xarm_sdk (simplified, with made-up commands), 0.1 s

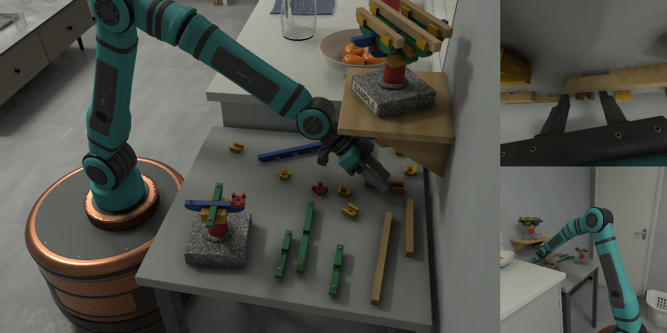R 908 -242 24, 74 -24 -63, 17 97 -16, 47. Base. Camera 762 -1138 805, -15 76 -64, 99 14 -7
arm.set_servo_cartesian([908.3, -242.4, 23.6, -165.3, 49.7, -178.9])
arm.set_gripper_position(367)
base.move(0.0, 0.0, 0.0)

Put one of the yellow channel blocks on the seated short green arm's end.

arm.set_servo_cartesian([930.0, -245.3, 23.3, -165.3, 49.8, -178.9])
